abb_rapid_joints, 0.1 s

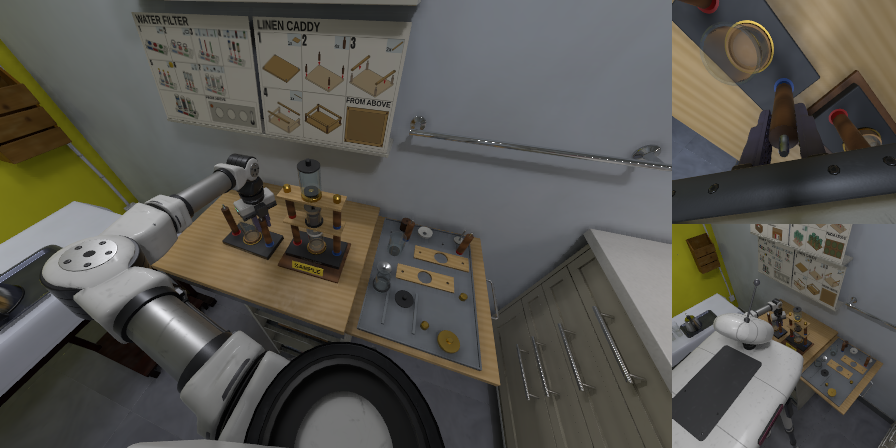R joints -72 97 100 86 82 80 -59, 740 284 121, 1 0 -100, 71 -70 0, 24. Torso joints 682. Base. Head 4 47. Camera 250 6 673, 68 5 -73, 7 -100 0
MoveAbsJ [-72.0,97.3,100.4,86.4,82.3,79.9,-58.6], vmax, fine, tool0;
g_MoveTo 24.0;
Set_torso [681.8];
Set_base [0.0,0.0,0.0];
Set_head [4.0,47.0];

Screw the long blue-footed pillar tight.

MoveAbsJ [-72.0,97.2,100.4,86.4,82.3,79.8,-58.6], vmax, fine, tool0;
g_MoveTo 34.0;
Set_base [-0.1,0.0,0.0];
Set_head [4.0,46.9];
